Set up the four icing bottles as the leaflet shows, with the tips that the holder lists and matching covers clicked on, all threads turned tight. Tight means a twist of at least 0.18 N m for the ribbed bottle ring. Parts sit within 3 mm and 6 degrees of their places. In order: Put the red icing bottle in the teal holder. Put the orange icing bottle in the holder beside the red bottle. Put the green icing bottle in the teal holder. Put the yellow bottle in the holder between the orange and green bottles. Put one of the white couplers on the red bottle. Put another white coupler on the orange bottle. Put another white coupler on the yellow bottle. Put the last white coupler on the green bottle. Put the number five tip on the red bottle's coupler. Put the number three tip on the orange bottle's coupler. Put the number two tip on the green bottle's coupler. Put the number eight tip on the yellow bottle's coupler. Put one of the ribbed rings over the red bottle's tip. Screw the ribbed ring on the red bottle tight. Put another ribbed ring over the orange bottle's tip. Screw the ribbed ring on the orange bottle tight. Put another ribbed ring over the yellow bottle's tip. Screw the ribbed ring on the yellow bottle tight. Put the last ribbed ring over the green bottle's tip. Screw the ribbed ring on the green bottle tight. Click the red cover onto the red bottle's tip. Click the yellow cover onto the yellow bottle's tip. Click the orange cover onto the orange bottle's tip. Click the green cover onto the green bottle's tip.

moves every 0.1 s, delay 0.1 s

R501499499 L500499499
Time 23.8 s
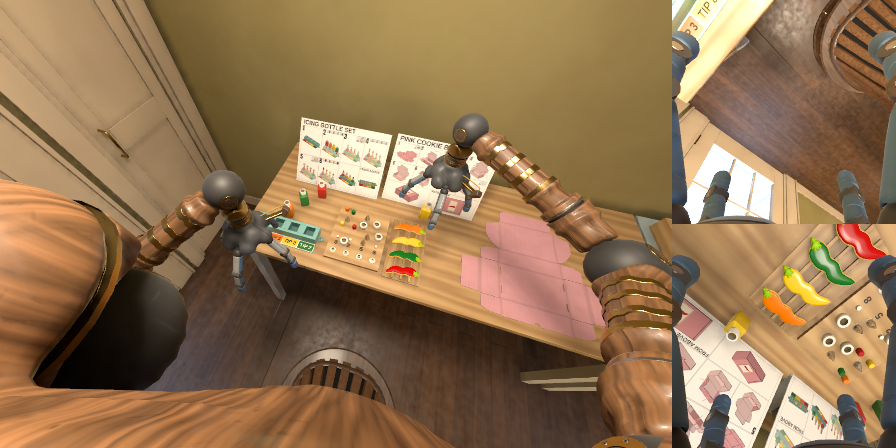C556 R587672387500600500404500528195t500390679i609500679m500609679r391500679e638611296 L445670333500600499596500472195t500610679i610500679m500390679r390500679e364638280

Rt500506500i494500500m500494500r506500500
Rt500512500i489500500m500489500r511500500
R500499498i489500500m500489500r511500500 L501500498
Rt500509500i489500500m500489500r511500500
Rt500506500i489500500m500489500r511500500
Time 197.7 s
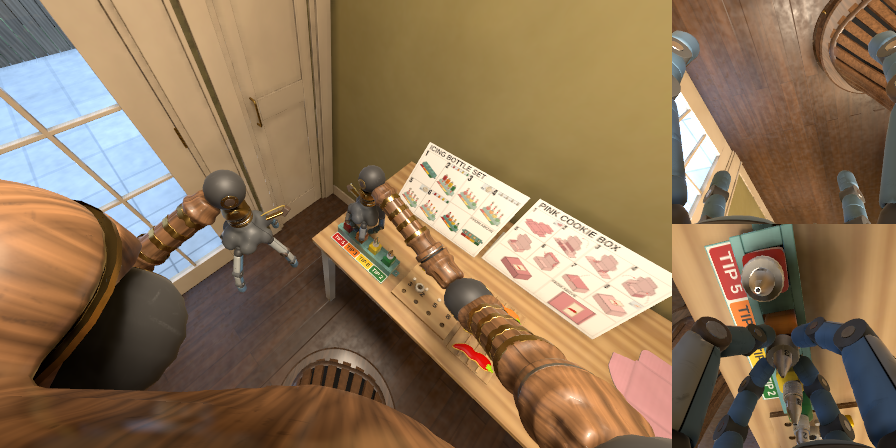C556 R529710381500600500599500483033t500474679i525500678m501527679r472500679e583654293 L445670333500600499596500472195t500610679i610500679m500390679r390500679e365638280

R501498499500450500500r498500500e515487510
R501499498500450501500r501500500
R501499499500450501500i501500500e515486510
R500499498500449500500
R501498499500450500500i501500500m499500499
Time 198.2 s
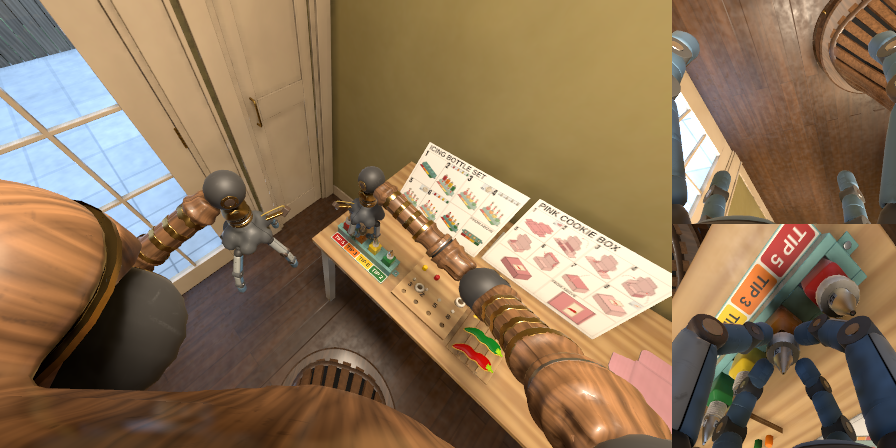C556 R529711381501600501571499571039t500471679i528500678m501530680r470500679e591648297 L445670333500600499596500472195t500610679i610500679m500390679r390500679e365638280

R501498499499450501500e513483512
R501498499499450501500m499499500
R501499499500450500500i501500500e512482512
R500499498500450500500
R500498499500450500500t500499500
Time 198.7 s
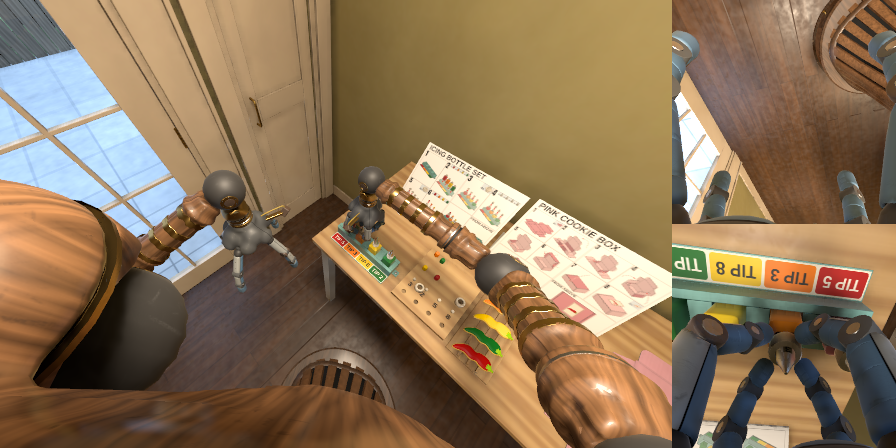C556 R529710381500600501480499598038t500471679i529500679m500529679r471500679e599639302 L445670333500600499596500472195t500610679i610500679m500390679r390500679e365638280

R500499499499450501500e508481512
R501499499499450501500
R501498499500450500500
R500499498500451500500e505482511
R501499499500452500500
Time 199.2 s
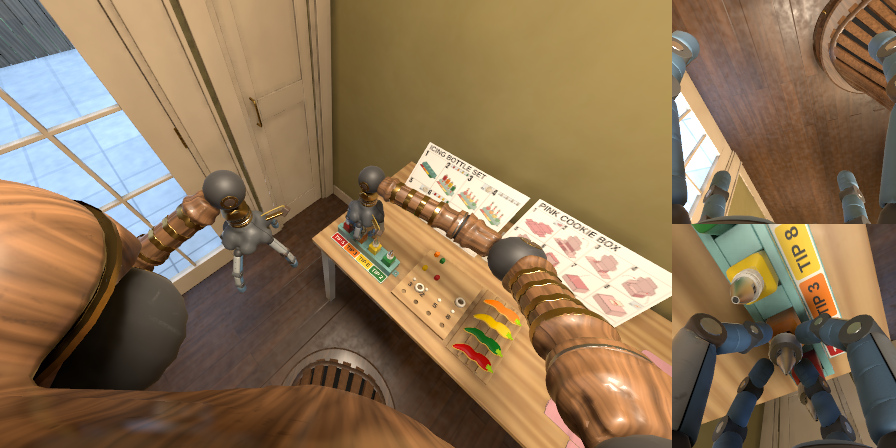C556 R529710381500600500408500539039t500470679i529500679m500529679r471500679e604630308 L445670333500600499596500472195t500610679i610500679m500390679r390500679e365638280

R501499499500452500500
R501499498500452500500e503483509
R500498499500452501500
R500498499500452501500
R501499498500452500500e500485509
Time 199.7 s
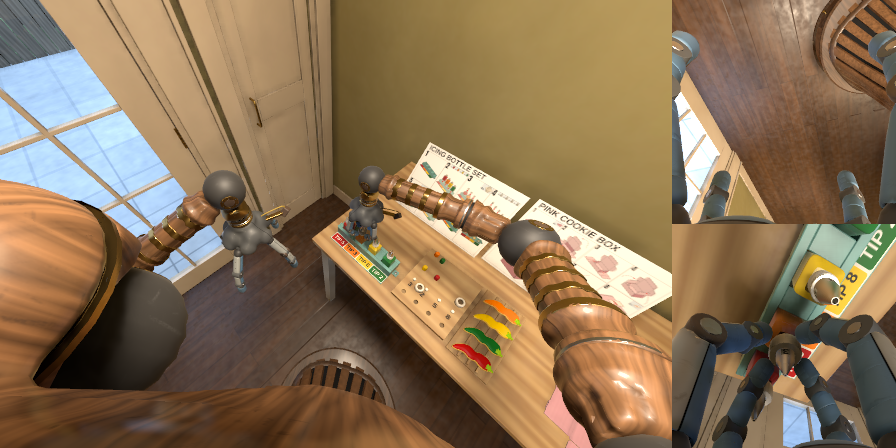C556 R529710381500600500414500448039t500470679i529500679m500529679r471500679e607620313 L445670333500600499596500472195t500610679i610500679m500390679r390500679e365638280

R501499499500452500500
R501499499500463500500
R500499498500483500500
hold
R501499499
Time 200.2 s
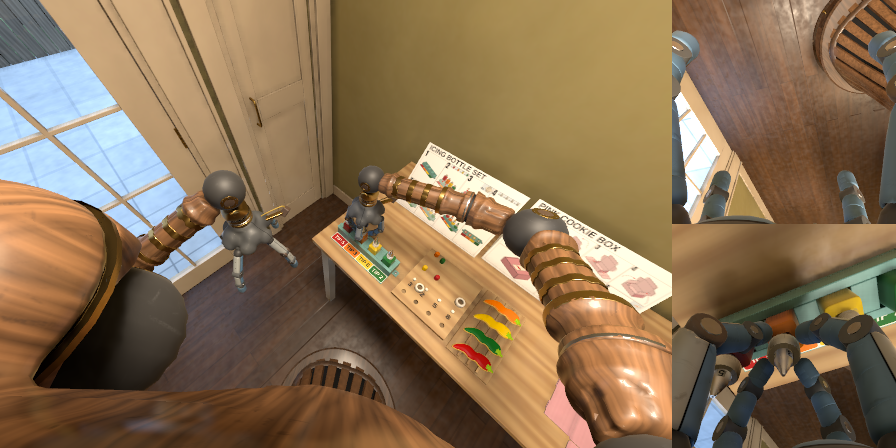C556 R529710380500600500461500408039t500470679i529500679m500529679r471500679e607614316 L445670333500600499596500472195t500610679i610500679m500390679r390500679e365638279

hold
Rt500506500i496500501m500494500r506500500
hold
Ri495500500m500494499r506500499
R501499498500501500500t500506499i494500499m500498499r501500499
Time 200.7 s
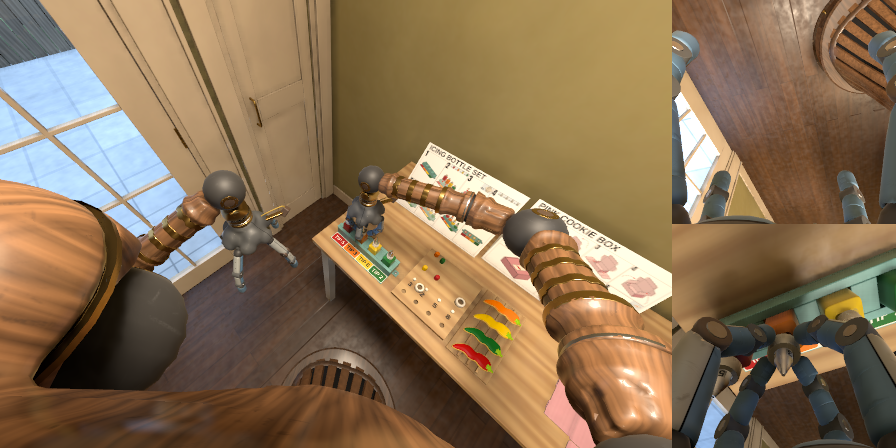C556 R529710381500600500460500408031t500475679i526500680m500526680r474500680e607615316 L445670333500600499596500472195t500610679i610500679m500390679r390500679e365638280

Rt500501499i494500499m500499499r501500499
R501499499t500503499i497500499m500495498r505500498
R501499499500511500500t500505497i493500496m500489495r511500495
R500500499500531500500t500508496i491500495m500487494r513500494e497507498
R500500499500544500500t500508496i489500494m500487494r513500494
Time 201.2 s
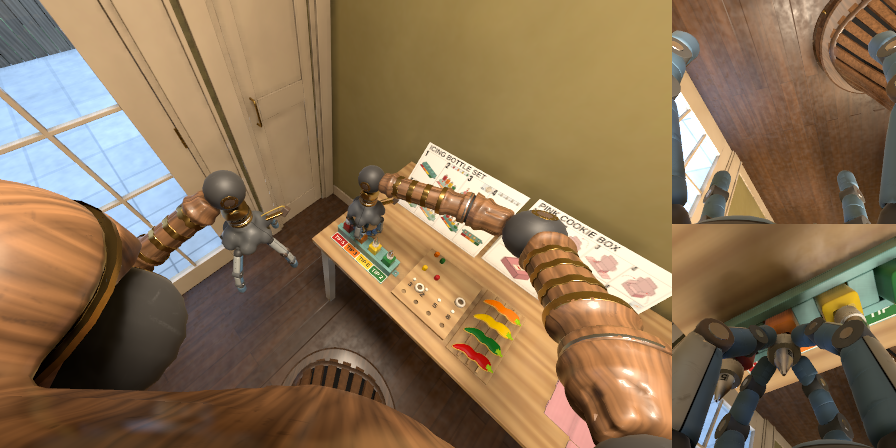C556 R529710380500600499447500415029t500476679i524500679m500525679r475500679e607615316 L445670333500600499596500472195t500610679i610500679m500390679r390500679e365638280

R501500499501548500500t500509496i488501494m499486493r514500494
R501500499501549500500t500509495i487501493m499484492r515500493e496515493
R501500499500549500500
R501499499500549500500m499485493
R501499499500548500500t500509496e494515493
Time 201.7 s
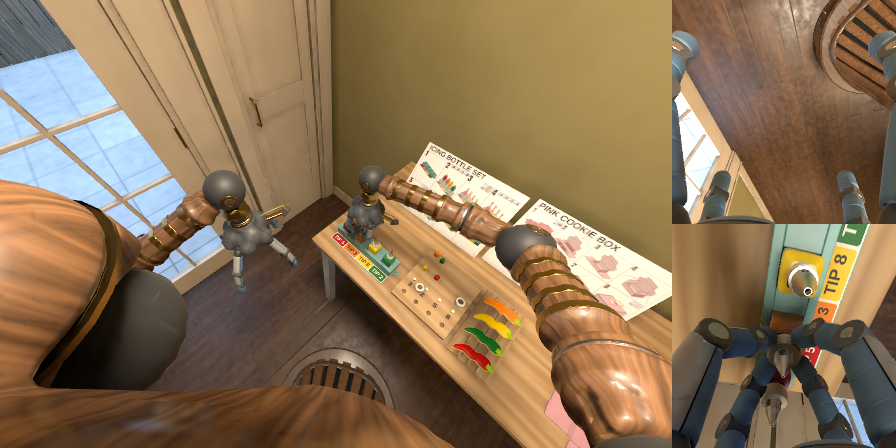C556 R529710381500600500400500492028t500477678i523500678m500524679r476500679e606623312 L445670333500600499596500472195t500610679i610500679m500390679r390500679e365638280

R501500499500548500500
R501499499500549500500
R501499499501549500500e491514494
R501500499501549499500
R501499499500550500500
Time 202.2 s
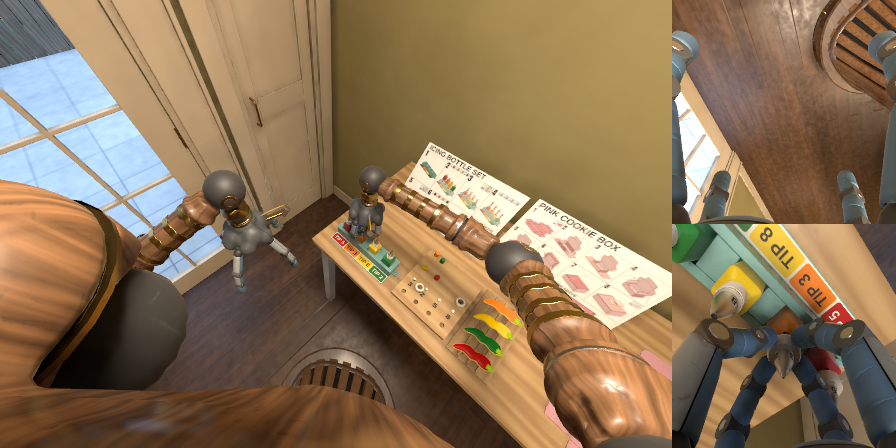C556 R529711381500600500436500577028t500477679i523500678m500525679r476500679e603632307 L445670333500600499596500472195t500610679i610500679m500390679r390500679e365638280

R500499499500551500500e488516492
R500499499500551499500
R501499498500547499500
R501499498501537500500e492510494
R501499499501529500500
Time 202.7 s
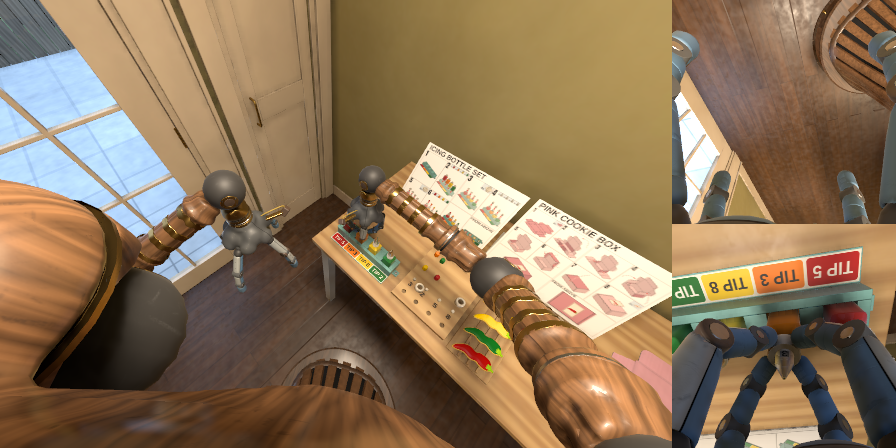C556 R529711381500600499523501597028t500477679i523500678m500525679r476500679e597642301 L445670333500600499596500472195t500610679i610500679m500390679r390500679e365638280

R501499499501526500500
R501499499501525500500t500508496i490500495m499486493r513500493
R501499499500525499500t500506497i492501497m499488495r511500495
R501499499500526499500t500507497i491502496e492504499
R501499499501526500500t500508496i489503495m496487494r512499494
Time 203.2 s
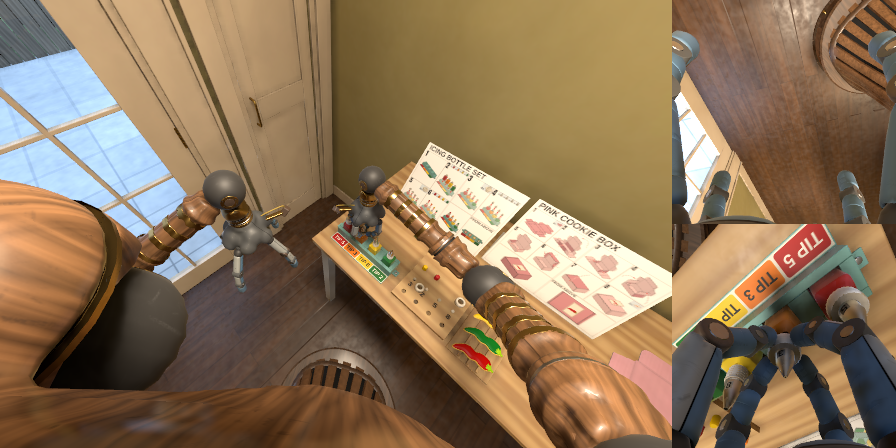C556 R529711381500600500568500573028t500476679i524498679m502524679r476501679e593646298 L445670333500600499596500472195t500610679i610500679m500390679r390500679e365638280

R501499499501523500500t500510496i487504494m495486493r513498494
R502499499500517499500t500510495i486506493m493485492r514496493
R502499499500511499500i487508493r514495493
R501499499500499500500m492485492r514494493
Ri487510494m491485493r514493493
